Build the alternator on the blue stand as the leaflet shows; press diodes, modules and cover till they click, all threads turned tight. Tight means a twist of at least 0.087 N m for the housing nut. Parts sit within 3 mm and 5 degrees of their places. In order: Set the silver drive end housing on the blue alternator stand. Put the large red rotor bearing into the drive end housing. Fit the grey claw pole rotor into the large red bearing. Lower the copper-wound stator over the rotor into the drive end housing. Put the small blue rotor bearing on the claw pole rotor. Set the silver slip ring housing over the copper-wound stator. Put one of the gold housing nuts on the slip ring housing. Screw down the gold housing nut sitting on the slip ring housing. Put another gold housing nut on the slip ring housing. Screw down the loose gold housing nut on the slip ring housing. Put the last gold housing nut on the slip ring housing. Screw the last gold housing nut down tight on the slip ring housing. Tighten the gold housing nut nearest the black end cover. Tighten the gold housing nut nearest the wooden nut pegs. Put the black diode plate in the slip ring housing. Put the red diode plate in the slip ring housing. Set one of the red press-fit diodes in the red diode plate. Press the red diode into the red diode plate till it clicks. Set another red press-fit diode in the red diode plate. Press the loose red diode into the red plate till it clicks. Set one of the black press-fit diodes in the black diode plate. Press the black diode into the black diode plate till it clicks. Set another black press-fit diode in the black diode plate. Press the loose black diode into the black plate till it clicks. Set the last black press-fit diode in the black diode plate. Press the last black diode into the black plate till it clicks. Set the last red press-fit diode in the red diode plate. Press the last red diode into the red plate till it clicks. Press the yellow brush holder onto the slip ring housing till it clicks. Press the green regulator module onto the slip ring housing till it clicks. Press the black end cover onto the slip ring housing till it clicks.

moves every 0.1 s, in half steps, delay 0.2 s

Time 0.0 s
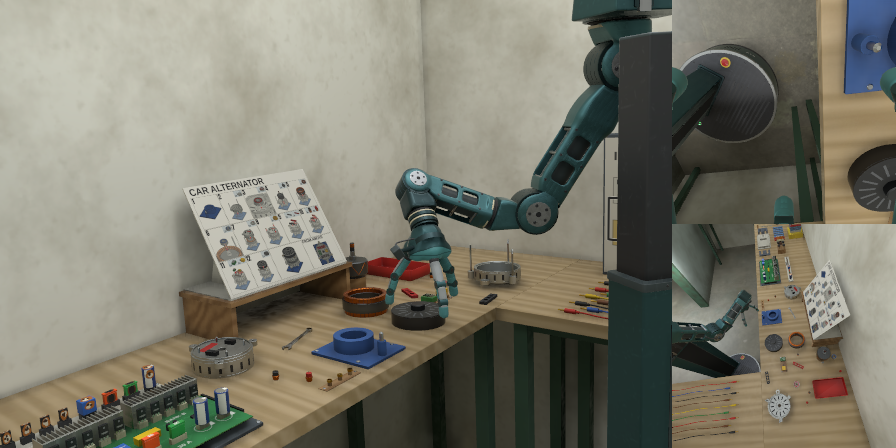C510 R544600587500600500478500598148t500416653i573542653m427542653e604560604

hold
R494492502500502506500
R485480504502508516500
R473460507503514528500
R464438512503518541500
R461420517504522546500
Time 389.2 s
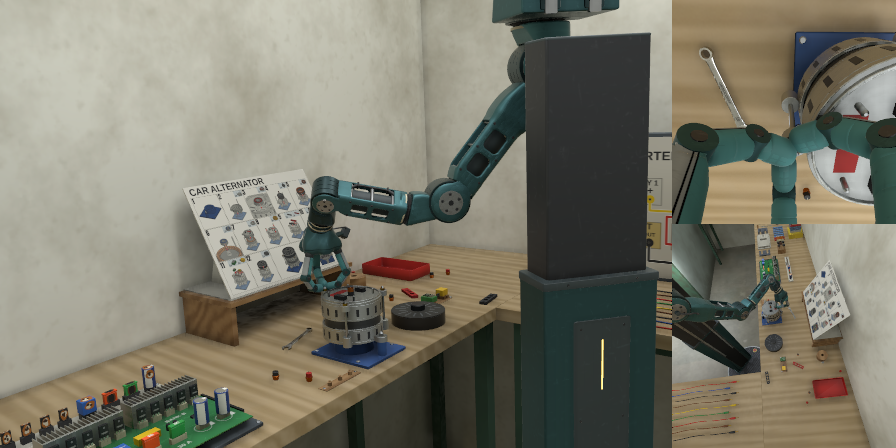C510 R488602622501600500530499404003t500501631i511507637m487508637e558551609

hold
Rt500509490i477487477m524486477
R500504492t500503497i491495494m510494494
R502500491t500499500i501500500m501500500
R502494491t500498500i501501500m499500500
R502488491t500498500i502501500m498501500
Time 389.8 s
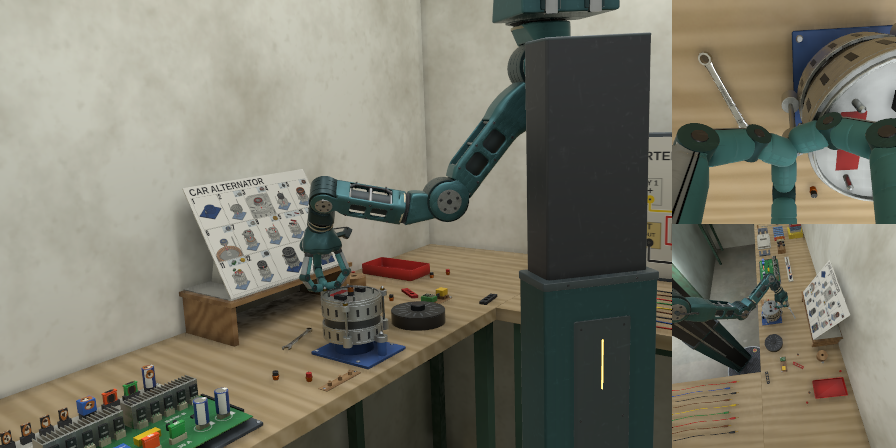C510 R488602622501600499528499404003t500501631i511507637m487508637e558551609

R500484494t500498499i502501500m497502500
R499484496t500493500i505503500m495503500
R501492502t500487503i504502500
Rt500488504i502501500m499501500
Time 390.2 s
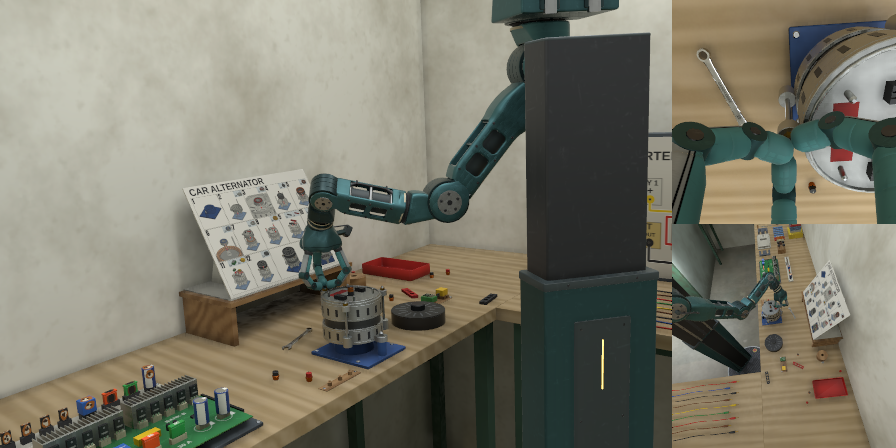C510 R488600620500600500528499404007t500498631i513508637m485509637e558551609

R501500504500502500500t500492504i499499500m501499500
Rt500496502m503498500
R500496500
R501484498500498500500
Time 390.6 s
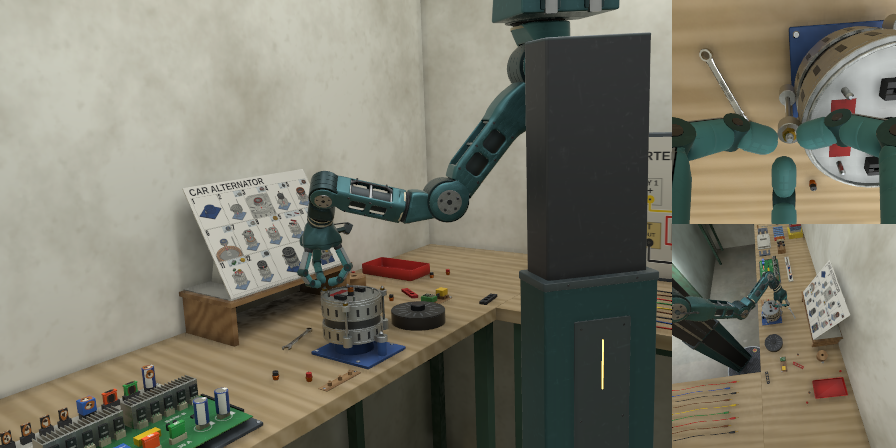C510 R488599621500600500527500404019t500485636i516509637m483510637e558551609

R506472498500494500500
R526468495500476500500
R549472491500454500500
R567484488500440500500
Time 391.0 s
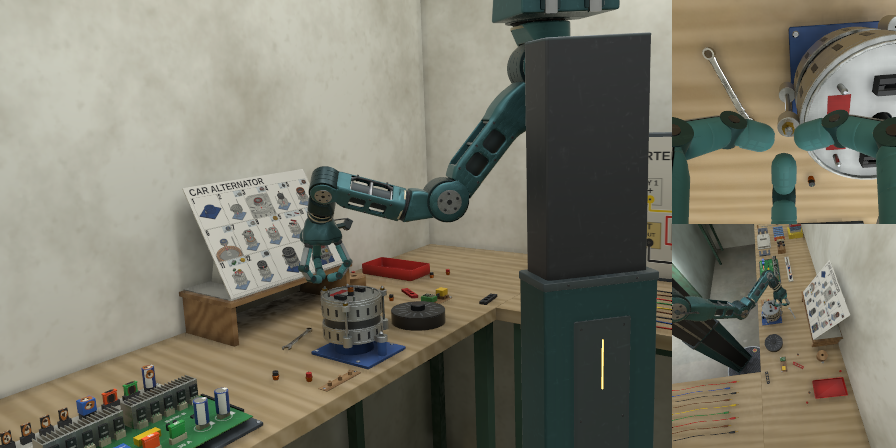C510 R489595621500600500530500405018t500483636i515509637m485509637e560553609

R575498488500432500500
R577510487500428500500
R575516488500428500500
R572520489500432500500
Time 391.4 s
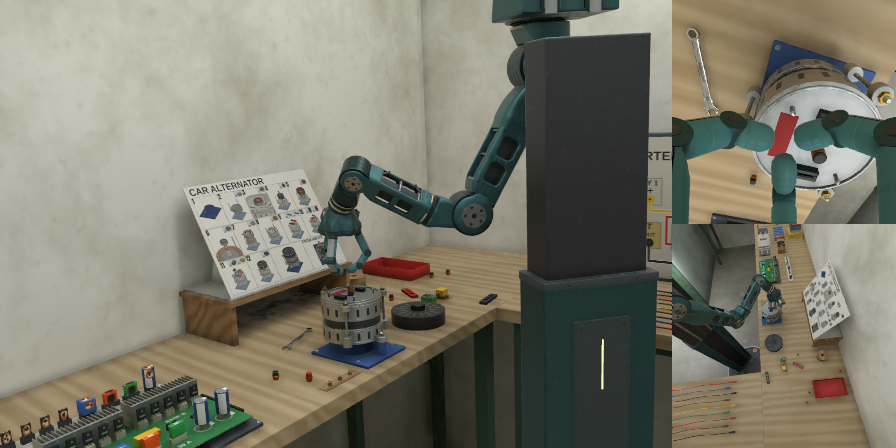C510 R504592618500600500570500429018t500483636i515509637m485509637e579563610

R567522488500436500500
R554518492499450498500
R536512494499466498500
R516506498500482500500
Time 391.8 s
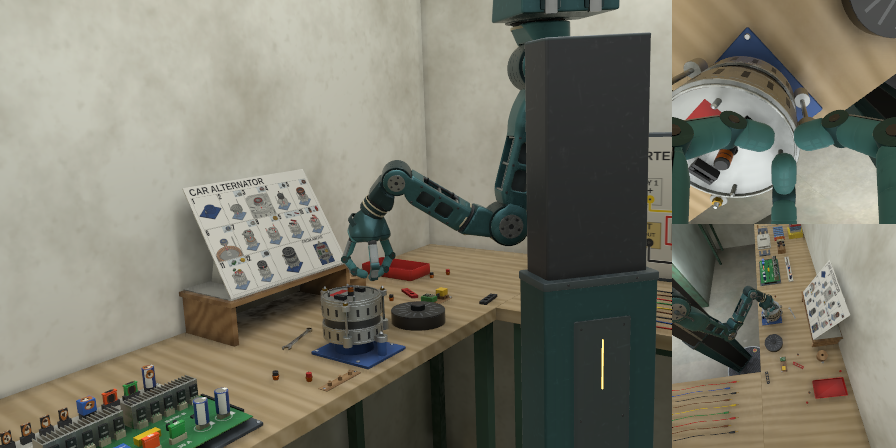C510 R519596616500600500596500471018t500483636i515509637m485508637e596568612

R504502499
hold
hold
R500512500
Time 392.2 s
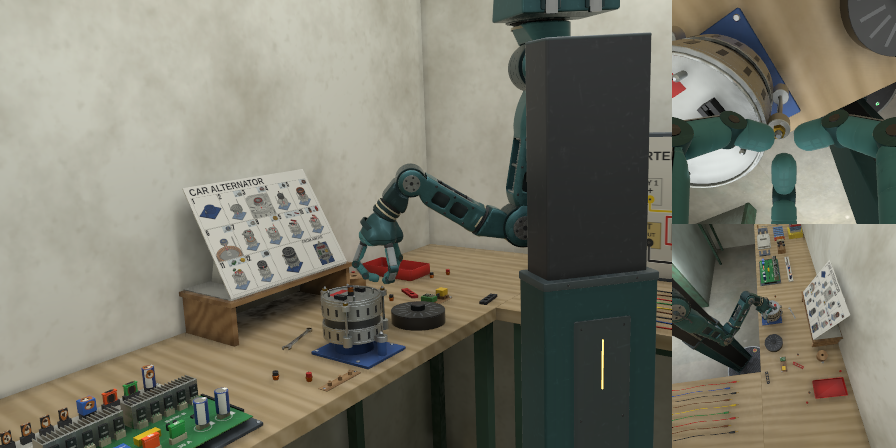C510 R522597615499600500598501482018t500483636i515509637m485508637e599568613

R502522499
R502526499
R500522500
R500514500499500498500
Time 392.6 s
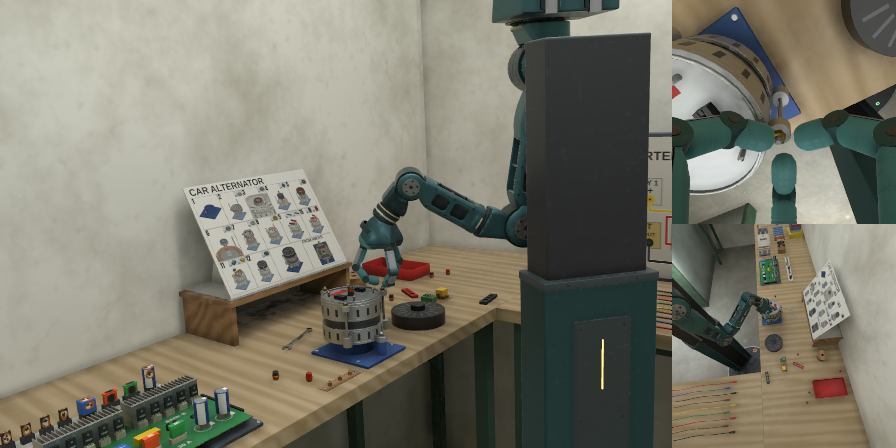C510 R522601615500600500598500482018t500483636i515509637m485508637e601568613

R502510499t500498502
hold
Rt500497504
Rt500499504i497498500m503498500
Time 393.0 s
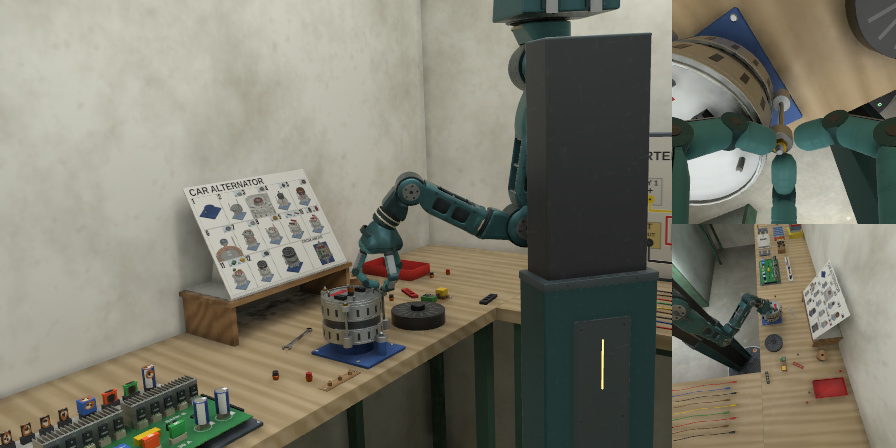C510 R522602615500600500598501482017t500485634i515509637m485508637e601568613

R504508499499500498500t500502503i495497500m505497500
hold
R504510499t500502502i495497499m501500499
Rt500502502i495497499m500500499
Rt500497502
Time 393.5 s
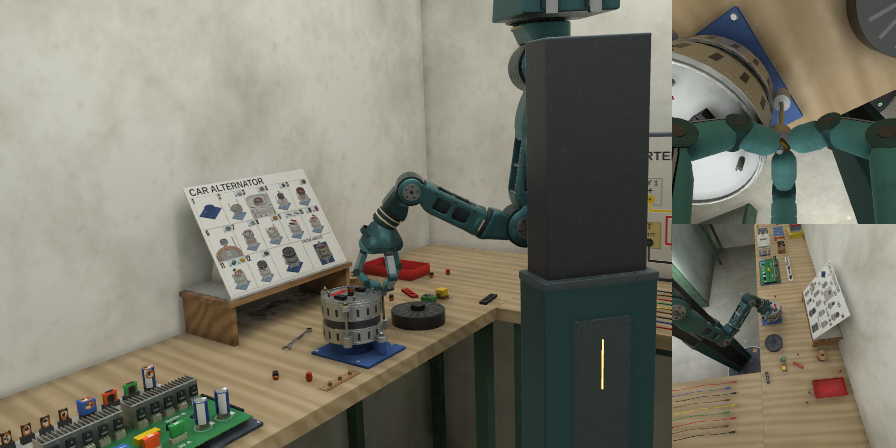C510 R522602615499600500598501482009t500487635i510506637m488507637e601568613

Ri496498500
Rt500502500i496497497m506497497
Rt500511494i485491486m517490486
Rt500519486i477487473m525485474
R502508499499506498500t500521482i474485467m528484468
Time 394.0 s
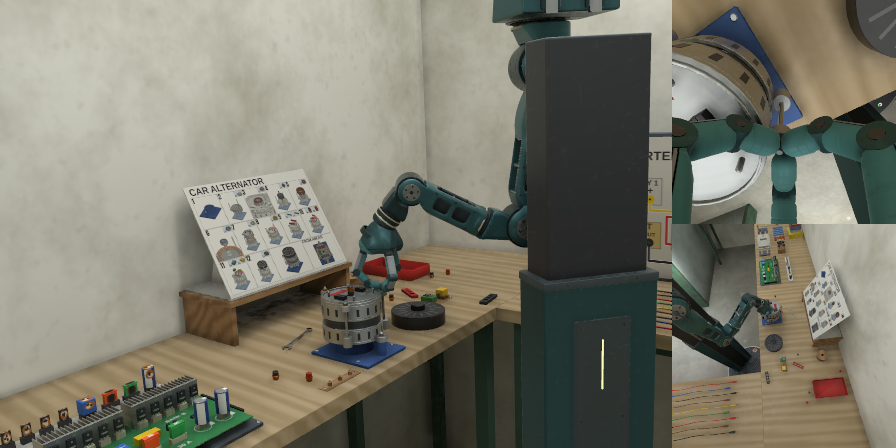C510 R522602615499600500598501482006t500488634i506504636m488507636e601568613

R502508499499528498500
R503508497499554498500t500521483
R503508497499566498500
R503508497499568498500
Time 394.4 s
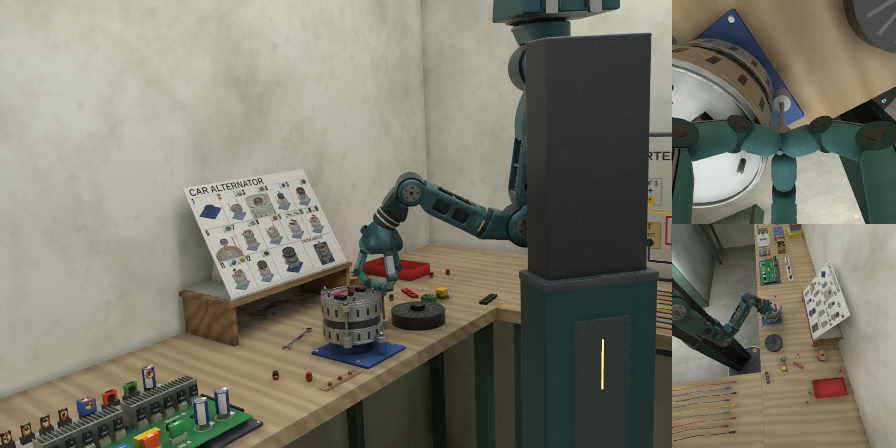C510 R522602615499600500595501468006t500488634i506504636m488507636e600568612

R503506497501570498500
R503506495501570498500
R501508496499568498500
R501508496499564498500
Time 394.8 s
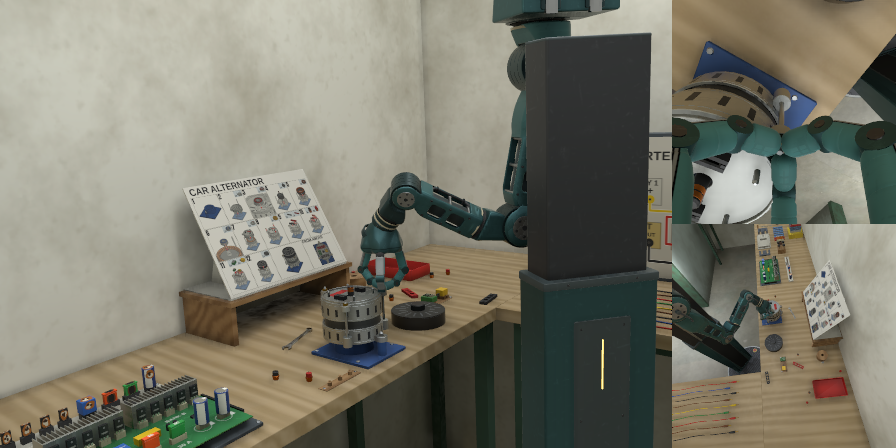C510 R522602614500600500568500426006t500488634i506504636m488507636e595568610

R499508498501542498500
Rt500522481
hold
hold
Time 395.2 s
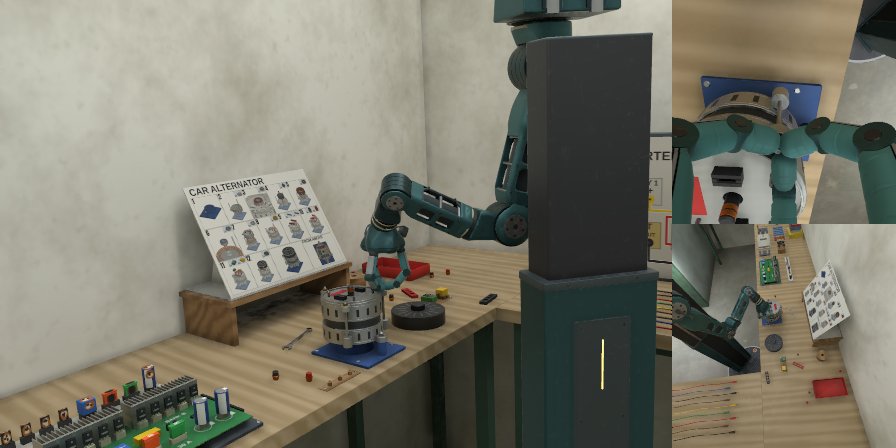C510 R523602614499600499539500408005t500487636i505503636m488507636e591567609

R498504501t500512491i486491486m516490487
R498498501501500496500t500499500i499500500m501500500
R496494501501466498500i501500500m499500500
R497490503499428498500t500498500i502501500m498501500
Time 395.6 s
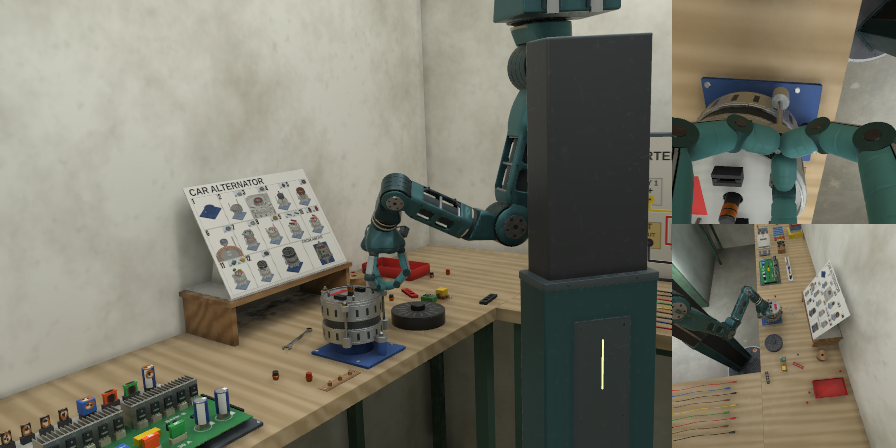C510 R523602614499600499539500408005t500487636i505503636m488507636e591567609

R499492504500408500500t500497500i502501499m497502500
R502498506500404500500t500496500i502501499m497502500
R499504504501412502500i508505500m497502500
R497506503501428502500m499501500
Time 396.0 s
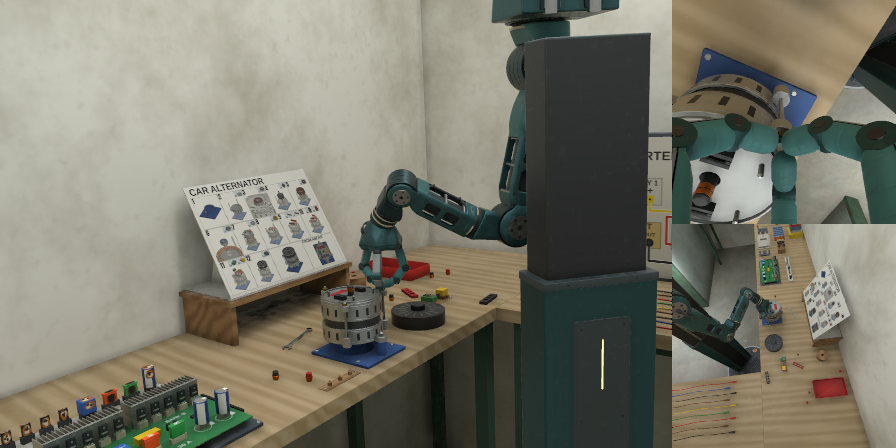C510 R522600614501600500581499442009t500485636i507504636m487508636e598568612

R499512502500458500500t500499501
R500514500t500500501
hold
R504510499499500498500t500498503
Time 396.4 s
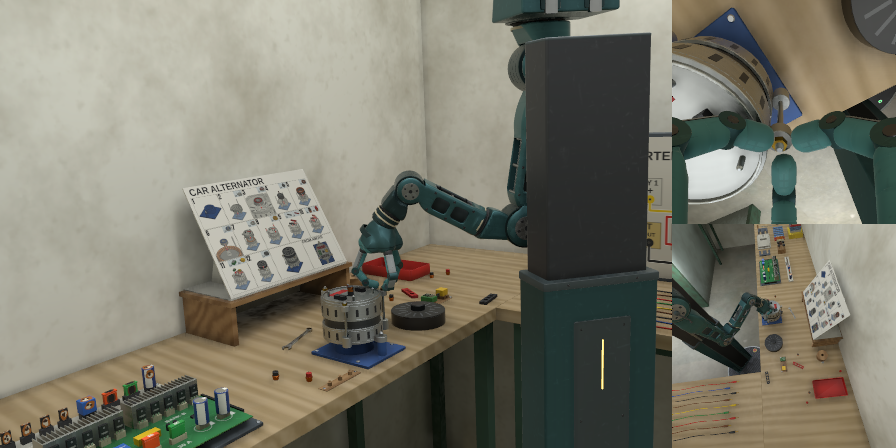C510 R522602615500600500598500481017t500484634i514508636m485509636e601568613

hold
Rt500497504
Rt500500503i497499500m502499500
Rt500502503i496497500m504498500
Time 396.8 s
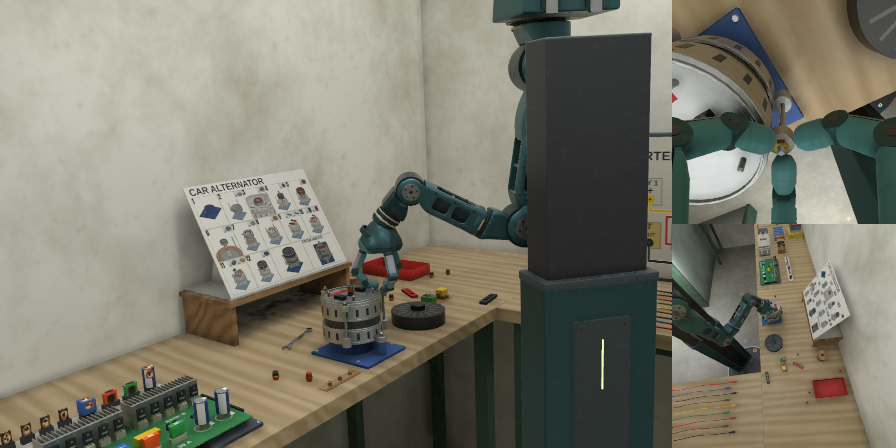C510 R521602615499600500598501482017t500485634i515508637m485509636e601568613

Rt500502502
Rt500502502i495497500m504498500
Rt500502502i495497500m499500500
Rt500502502
Rt500500502i495497500
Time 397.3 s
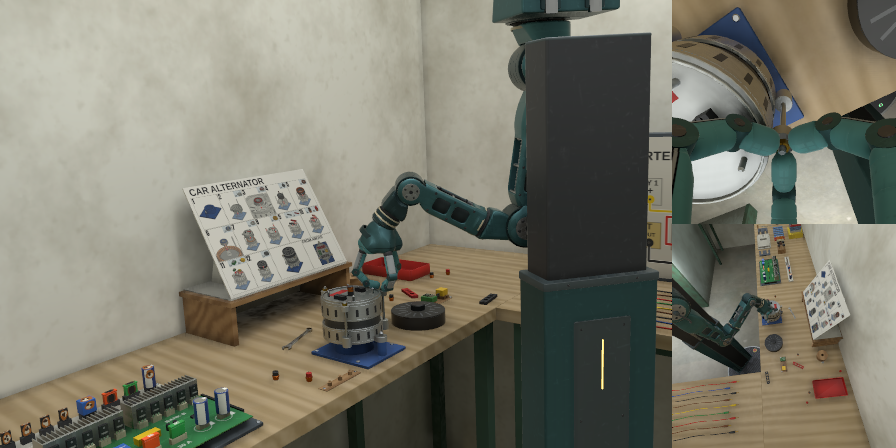C510 R521602615499600500598501482009t500488634i510506637m487507637e601568613

Rt500501499i494497495m507496496
Rt500510493i484491484m518489485
Rt500518485i476486470m527485473
R504508499499504498500t500520483i474485466m528484469
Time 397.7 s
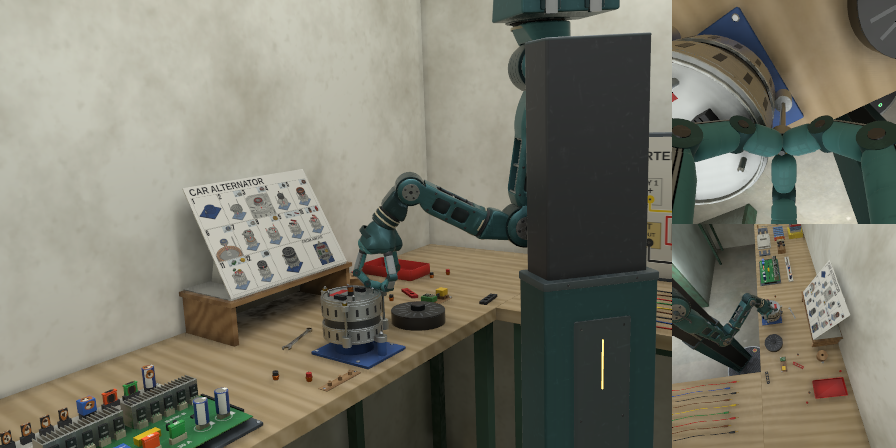C510 R522602615499600500598501482006t500489634i507504637m487507636e601568613

R504506499499522498500
R506506498499542498500
R506506498499552498500
R505506496501554498500
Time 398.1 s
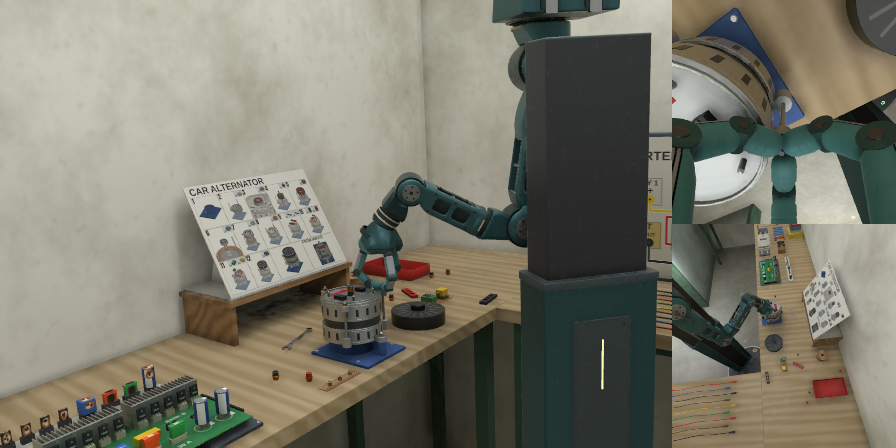C510 R522602615499600500596501472005t500490634i507504636m487507636e600568612

R503506497501554498500
R503506497499554498500
R503506497499554498500
R503506497499552498500
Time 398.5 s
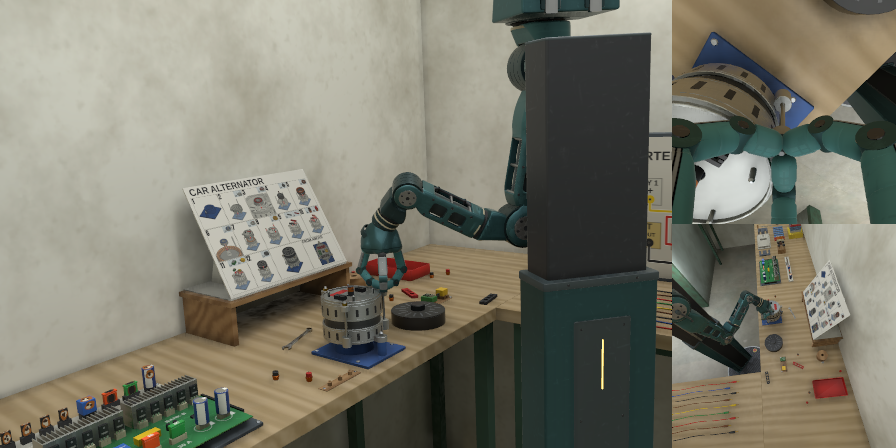C510 R522602615500600500579500439005t500490634i507504636m487507636e597568611

R501506498502534499500
hold
R499508498501506498500
hold
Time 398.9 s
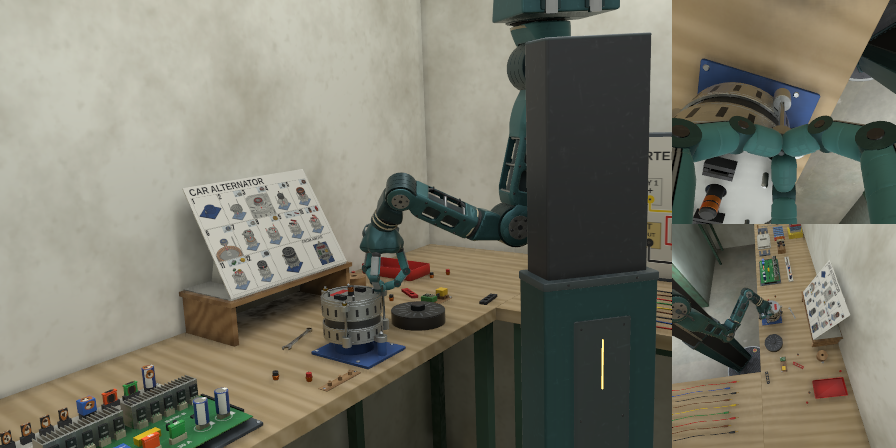C510 R522602614499600500560500420005t500489635i506504636m488507636e594567610

R499506498t500516487i479487476m523487479
R499502498t500506496i491495493m509495494
R499496498501500498500t500499500i501500500m499500500
R500492500502474499500t500498500
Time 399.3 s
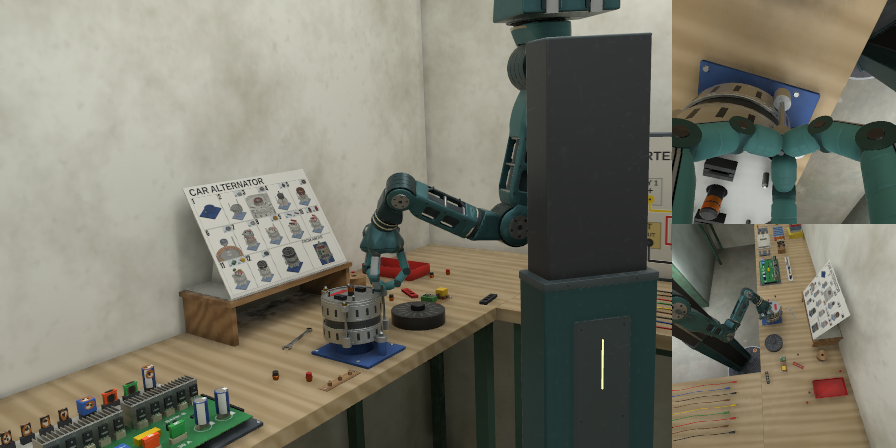C510 R522602614500600499560500420005t500489635i506504637m488507636e594567610

R500488500500444500500t500498500i502501500m498501500
R501492502500430500500t500497500i502501500m497502500
R499498504501428502500t500496500i506504500m496502500
R499504504501434502500t500496501i507504500m498501500
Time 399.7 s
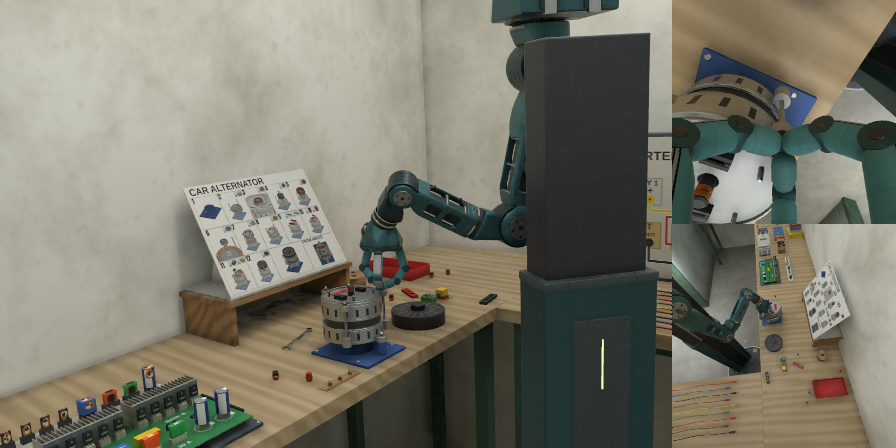C510 R522600614501600499580499439008t500488635i507504637m487508636e597568611

R499508502500446500500m500500501
R499512502500468500500
R500514500t500499501
hold
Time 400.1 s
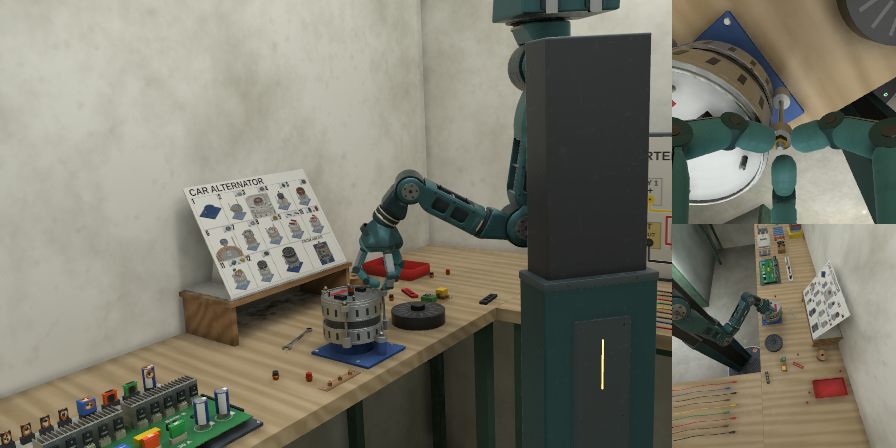C510 R522601615500600500598500480017t500484635i514508637m485509636e600568613

hold
Rt500500503i497498500m503498500
Rt500502503i495497500m505497500
hold
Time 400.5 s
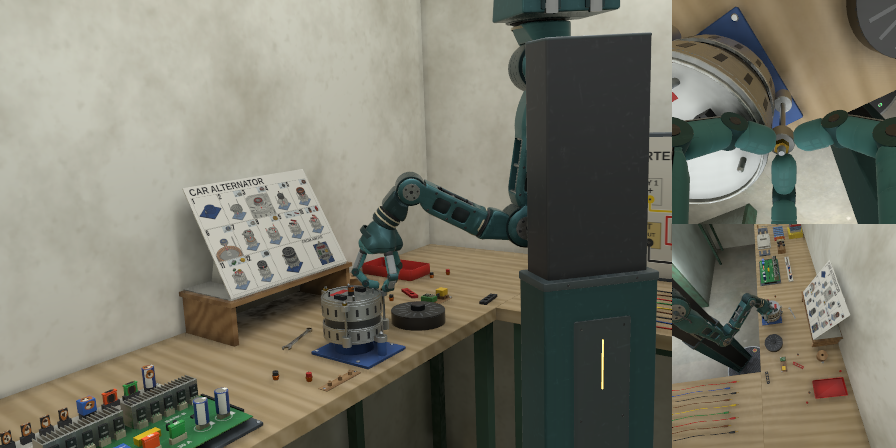C510 R522602615499600500598501482017t500485634i515508637m485509637e601568613

Rt500502502i495497499m500500499
R504510501t500502502i495497500
Rt500502502
Rt500502502i496498500
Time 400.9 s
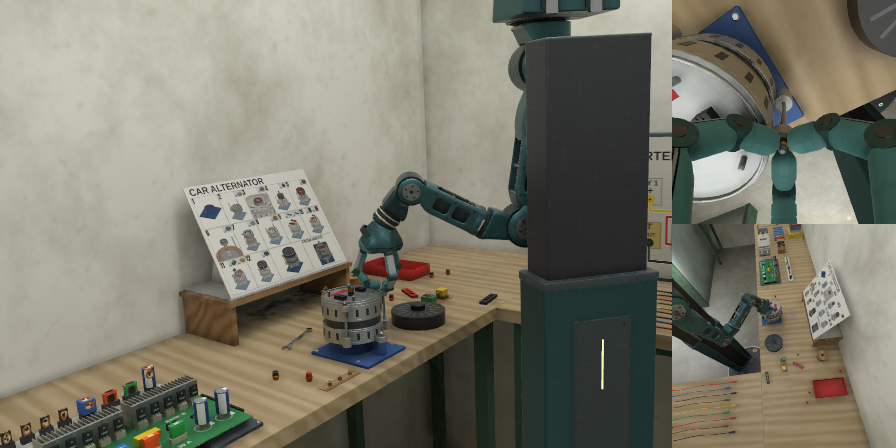C510 R522602615499600500598501482009t500488635i509505636m487507637e601568613

Rt500498502i499499499m501499500
Rt500506496i487493489m513492491
Rt500514488i478487475m523487479
R504508501499506498500t500520482i472484465m529484469
R504508499499530498500
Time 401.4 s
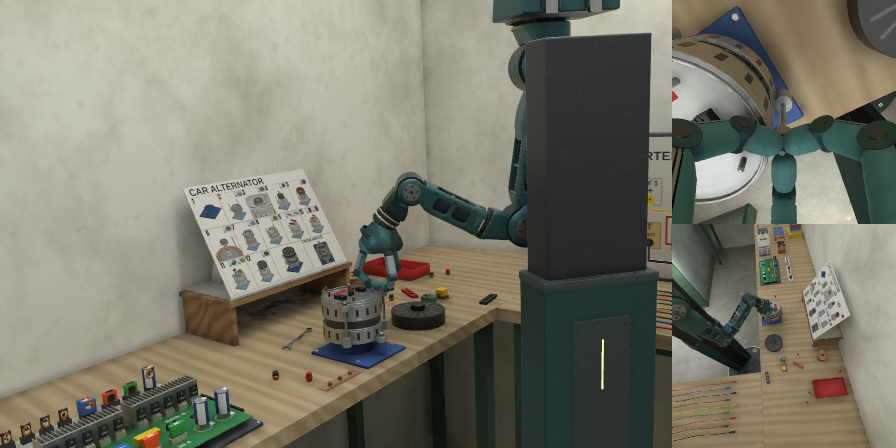C510 R522602615499600500598501482006t500490635i507504637m487508636e601568613

R504508499501554496500
R506508498499566496500
R505508496499570498500
R503508497501572498500
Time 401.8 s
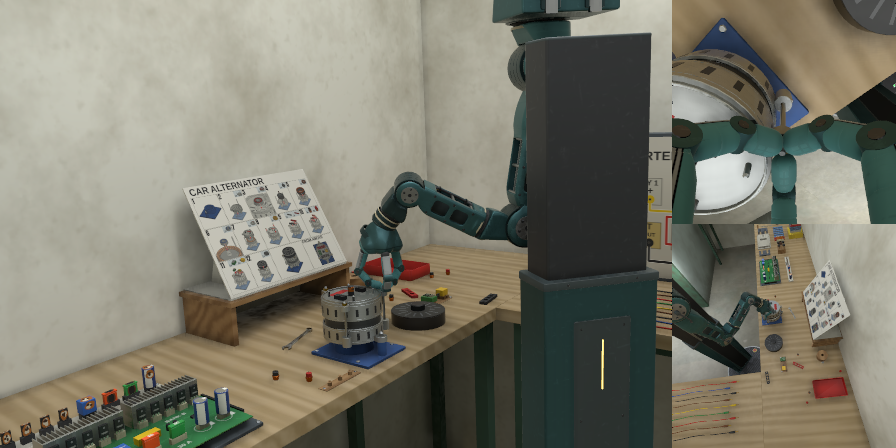C510 R522602615500600499588500452006t500490635i507504637m487508636e599568612

R503508495501572498500
R501508496502570499500
R499508496502566499500t500521480
R498508499501544498500
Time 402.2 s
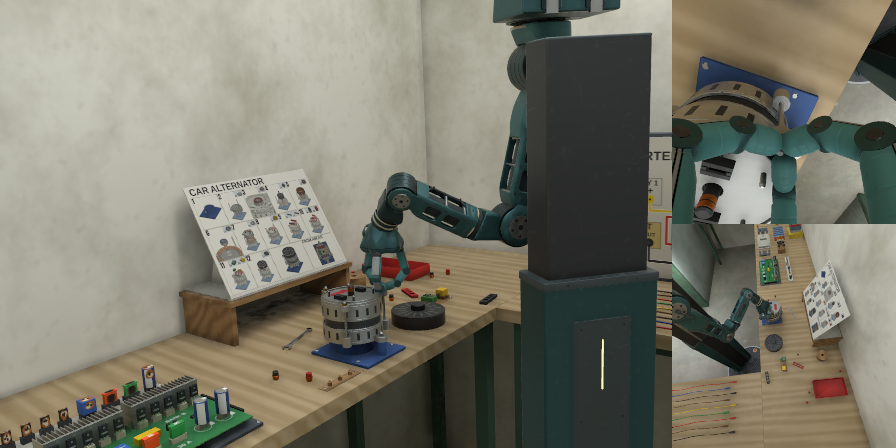C510 R523602614500600499554500416005t500489636i506503636m488507636e593567610

hold
Rt500522478i474485467m526484471
R496510501501508498500
hold
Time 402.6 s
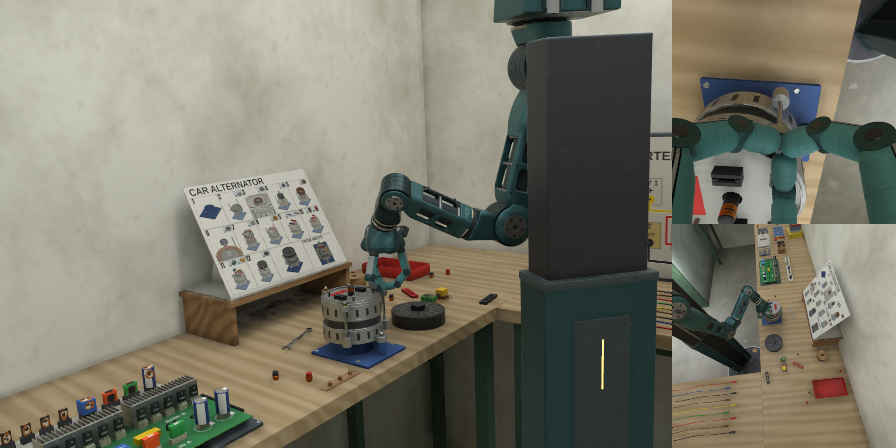C510 R523602614499600499540500408005t500488636i505503636m488507636e591567609

R496508501t500518484i479488477m521487480
R496504501t500507495i492495493m508495494
R496498501501502498500t500499500i501500500m499500500
R497494503501468498500t500498500m499501500
R497490503499428498500t500497500i502501500m498501500
R499492504500408500500t500497500i502501499m497502500
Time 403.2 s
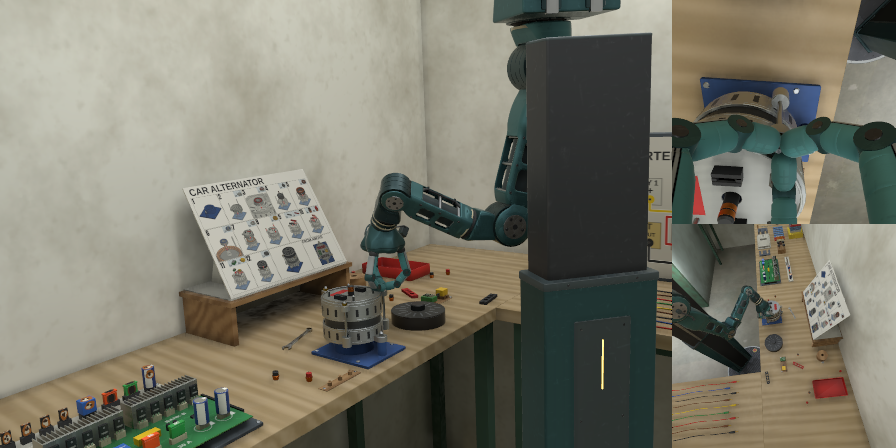C510 R523602614500600499544500410005t500488636i506503637m489507636e592567610

R500498506501406502500t500495500i505503499m495503500
R499504504501414502500t500497500i508505500m497502500
R499508502500428500500m499500500
R501512502500458500500
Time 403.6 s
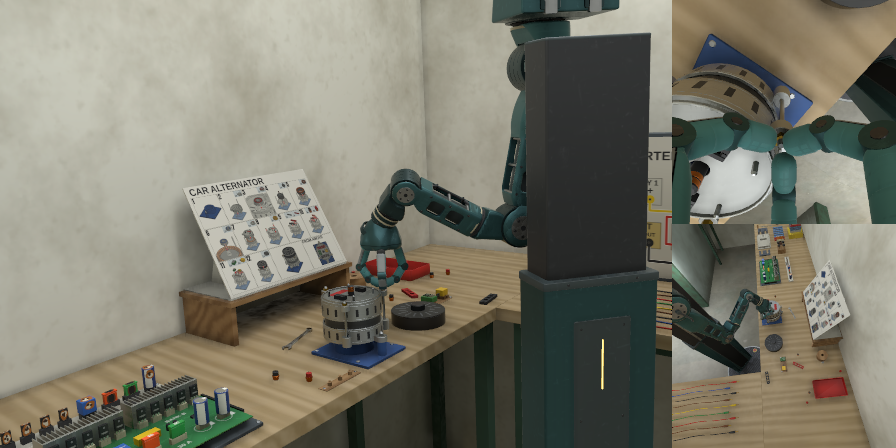C510 R522601615500600500590500457014t500483636i509505636m485509636e599568612

R500512500
R502512499m501500501
R504510499499500498500
Rt500498504
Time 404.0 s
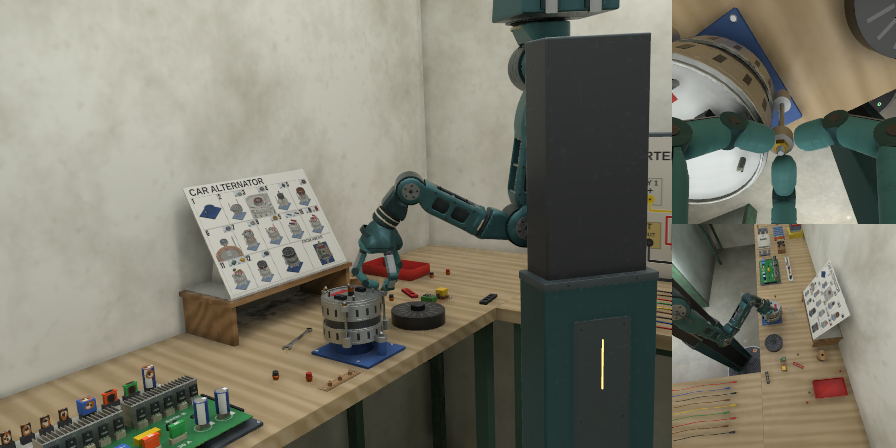C510 R522602615499600500598501482018t500484634i515509637m485509636e601568613

hold
Rt500499504i497499500m503498500
Rt500502503i496497500m505497500
Rt500502502m502499500
Rt500502502i495497500m500500499
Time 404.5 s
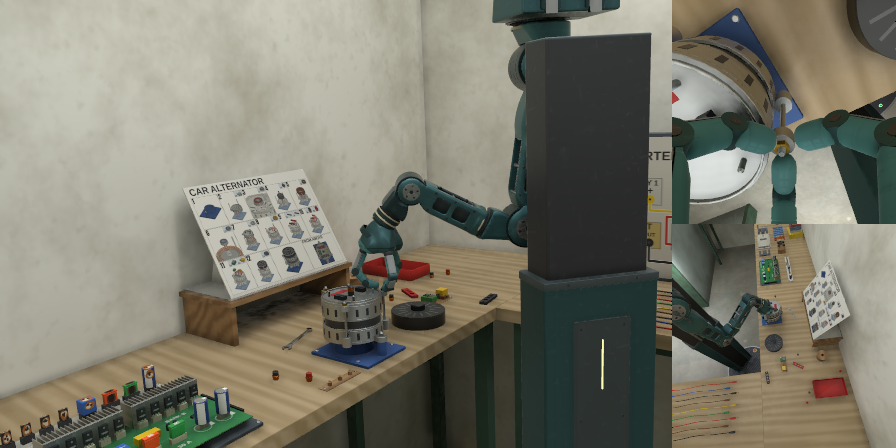C510 R522602615499600500598501482016t500485635i514508637m486508637e601568613

Rt500502502i495497500
Rt500502502
Rt500502502i495497500
R504508499t500502502i496497500
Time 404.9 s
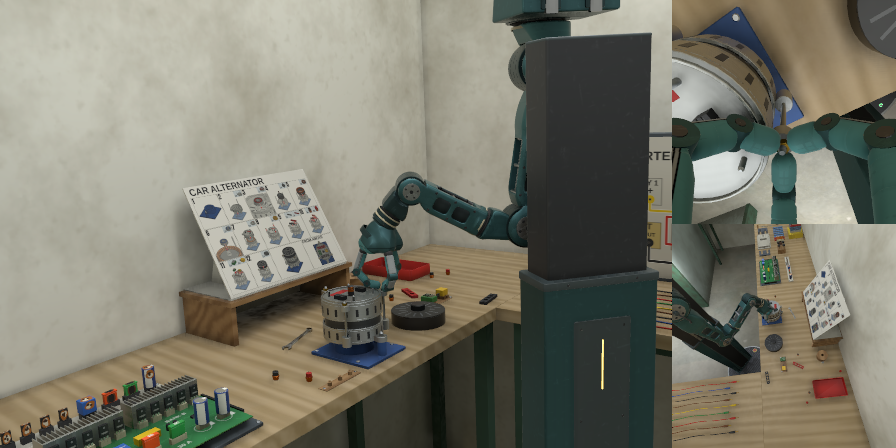C510 R521602615499600500598501482009t500489635i509505637m486508637e601568613

Rt500502499i494497495m506496496
Rt500510492i484491483m518490486
Rt500518483i475486469m526485473
Rt500520481i473485465m528484469
R504508499499504498500m528484470
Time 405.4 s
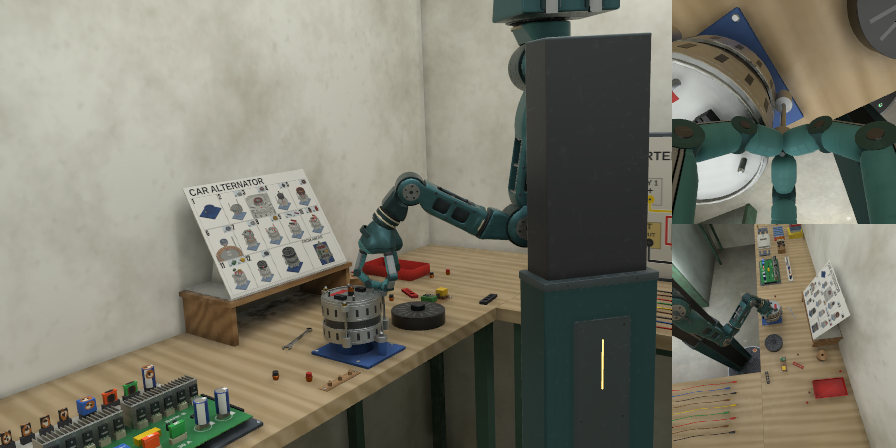C510 R522602615499600500598501482005t500491635i506504637m486508636e601568613

R504508499499522498500
R506508498499542498500
R505508496499552496500
R505508496501556496500
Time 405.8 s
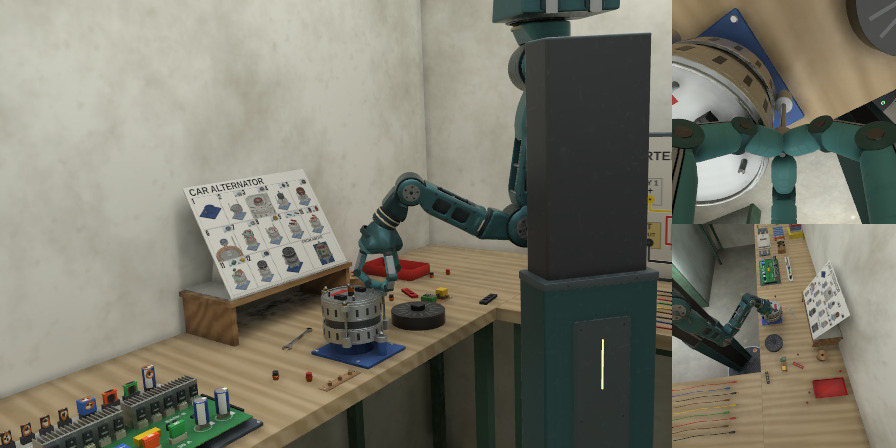C510 R522602615499600500596501473005t500491635i507504637m486508636e601568612

R505508496501556498500
R505508495500554500500
R503508495499556498500
R502508493499552498500
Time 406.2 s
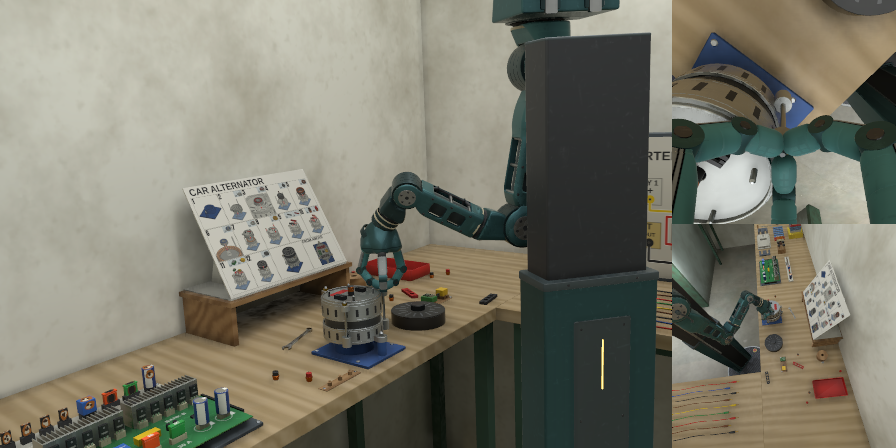C510 R522602615500600500579500439006t500491635i507504637m486508636e597568611

R500506494502534499500
R501508496
R501508496501508498500
hold
